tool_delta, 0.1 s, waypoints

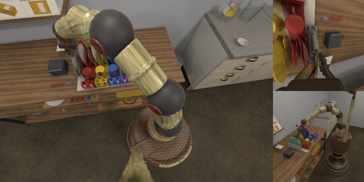R -461 622 563, -39 87 28, -91 -32 -26, 3. Base. Camera 837, 0 92 40, 100 0 0

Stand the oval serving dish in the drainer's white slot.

R506497514500499500497 B500501500
